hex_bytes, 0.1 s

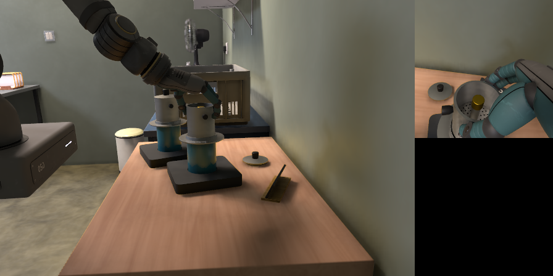R -20 129 672, 20 84 51, 94 -1 -35, 52, tips 12 8 104, 17 72 105, 3 72 106. Base. Camera 282, -1 27 96, 100 3 0

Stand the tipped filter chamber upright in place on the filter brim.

7FA7FB80C8008008008AE800800800800800800800800800800800800
